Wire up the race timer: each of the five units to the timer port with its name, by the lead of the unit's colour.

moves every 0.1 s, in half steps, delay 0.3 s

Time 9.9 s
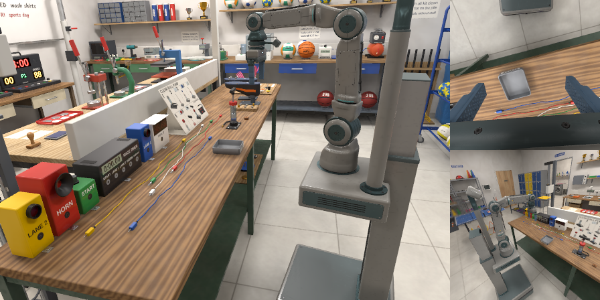C523 R536559579500600500459500409110e613504535

hold
B500500502
B502500508
B503500517
B505500527
B506500535
B508500543
R498500499 B510500550
B511501557
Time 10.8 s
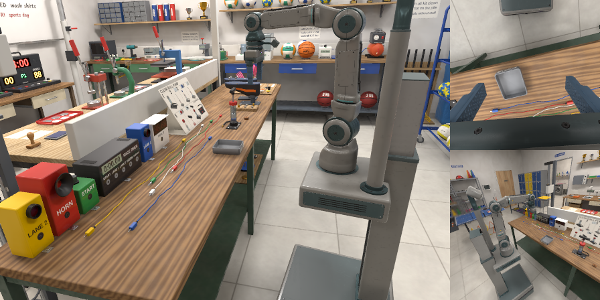C523 R534559576500600500462500407110e612504535

B512501564
B513501570
R501500498 B515501575
B516501580
B516501585
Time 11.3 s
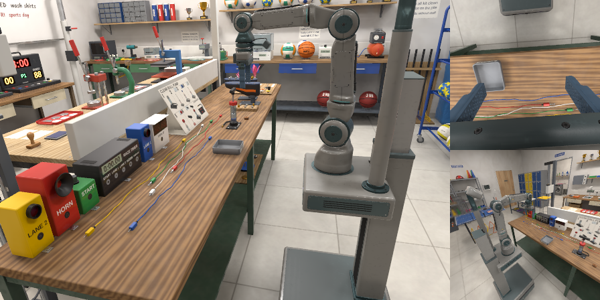C523 R522559560500600500479500402110e606504533

B517501588
B517502590
R498500499 B518502591
B517502592
B517502591
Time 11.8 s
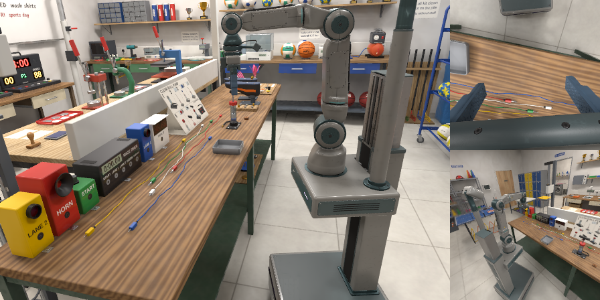C523 R510559531500600500506500400110e598504529

B517502590
B517502588
B517502585
B516502581
B515501576
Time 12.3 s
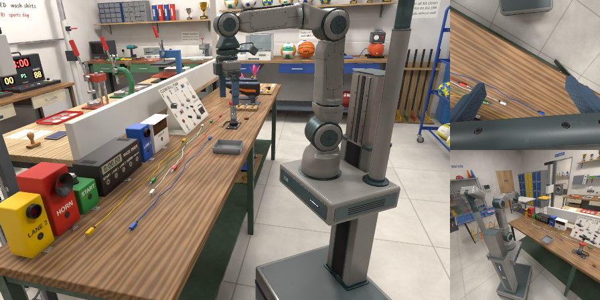C523 R507559496500600500537500407110e591504522

B513501571
B512501566
B511501561
R499500502 B511501553
R499500502 B509501545
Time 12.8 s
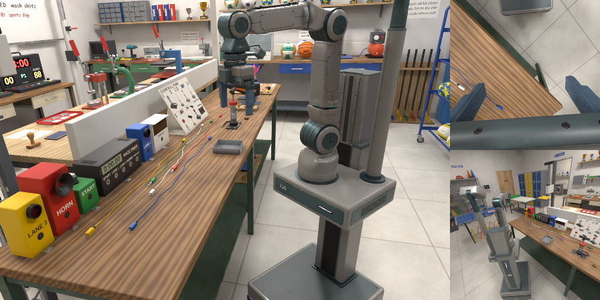C523 R513559466500600500561500421110e587504514

B507501537
B505501529
B504501522
R499500502 B503501513
B503501508
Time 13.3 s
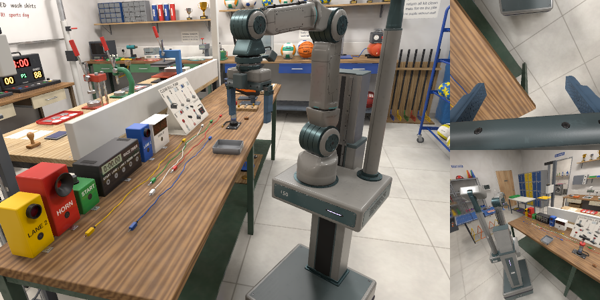C523 R521559448500600500574500433110e585504508

B510501512
B524501527
B539502544
R497502494 B552503555
B560504564
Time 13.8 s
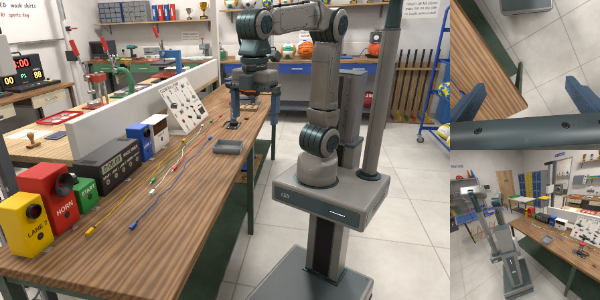C523 R524558443500600500578500437110e585504506

R501500498 B566504570
B567504572
B564504570
B557504565
B547503555
